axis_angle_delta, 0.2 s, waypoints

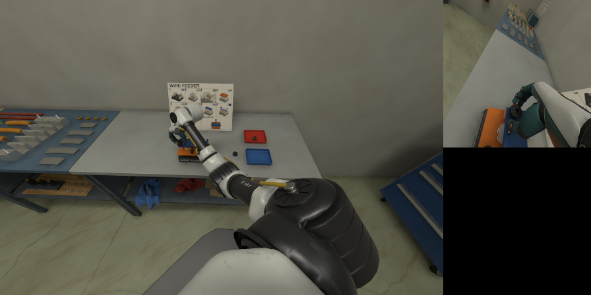R 615 -272 116, 0 0 -100, 90 43 0, 35, tips 15 22 124, 24 72 125, 6 73 125, -10 42 57, -22 41 51. Base. Head -43 47. Camera 52 -58 675, 50 -46 -73, -68 -74 0

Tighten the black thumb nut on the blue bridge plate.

position: 0.0 0.0 0.0; gripper: 4.1; thumb: 0.0 -0.3 0.0; index: 0.0 0.3 0.0; middle: 0.0 0.3 0.0; ring: 0.0 -0.2 0.5; little: 0.1 -0.2 0.6
base: 0.0 0.0 0.0
